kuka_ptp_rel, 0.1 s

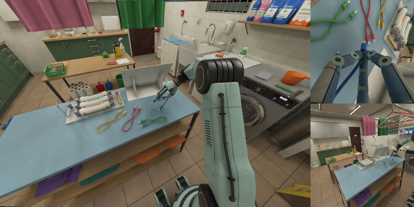R joints 28 34 79 50 81 -64, 535 -90 134, 16 71 -68, 92 14 36, 0, tips 0 -7 147, 6 4 148, -7 7 148. Torso joints 220. Base. Head -26 44. Camera 50 174 612, 65 -31 -69, -44 -90 0

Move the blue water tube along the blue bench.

PTP_REL {A1 0.01, A2 0.08, A3 -0.11, A4 0.00, A5 0.05, A6 0.03}
SET_thumb({thumb_x 0.0, thumb_y -1.9, thumb_z 0.9})
SET_index({index_x 2.0, index_y 1.0, index_z 1.9})
SET_middle({middle_x -2.0, middle_y 1.0, middle_z 1.0})
